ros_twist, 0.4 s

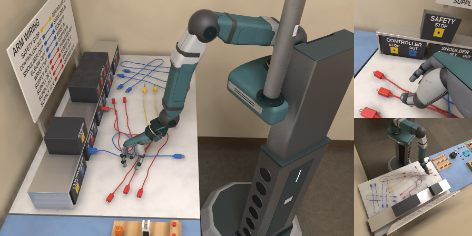R 153 597 873, -36 39 -85, 74 68 0, 18, tips 15 24 124, 15 70 126, 6 44 74. Base. Camera -613 862 1814, 64 -39 -66, -51 -86 1

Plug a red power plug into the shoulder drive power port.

twist: {linear: {x: -0.073, y: 0.071, z: -0.066}, angular: {x: -0.07, y: -0.08, z: 0.22}}
gripper: {position: 0.018}
thumb: {thumb_x: 0.000, thumb_y: 0.000, thumb_z: 0.000}
index: {index_x: 0.000, index_y: 0.000, index_z: 0.000}
middle: {middle_x: 0.000, middle_y: 0.000, middle_z: 0.000}
cmd_vel: {linear: {x: 0.000, y: 0.000}, angular: {z: 0.000}}
